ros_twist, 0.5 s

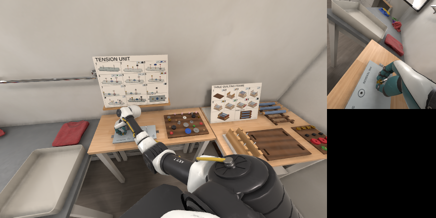R 605 -103 830, 0 0 -100, 57 82 0, 7, tips 15 36 125, 24 58 125, 7 59 125, -10 43 56, -22 42 51. Base. Head -37 41. Camera 71 -53 1483, 59 -45 -67, -60 -80 1

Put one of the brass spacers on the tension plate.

twist: {linear: {x: 0.000, y: -0.001, z: -0.002}, angular: {x: 0.00, y: 0.00, z: 0.00}}
gripper: {position: 0.024}
thumb: {thumb_x: 0.000, thumb_y: -0.034, thumb_z: 0.003}
index: {index_x: 0.000, index_y: 0.025, index_z: 0.002}
middle: {middle_x: 0.000, middle_y: 0.029, middle_z: 0.002}
ring: {ring_x: 0.000, ring_y: -0.001, ring_z: 0.006}
little: {little_x: 0.001, little_y: -0.004, little_z: 0.004}
cmd_vel: {linear: {x: 0.000, y: 0.000}, angular: {z: 0.000}}
head: {pan: 0.00, tilt: 0.00}
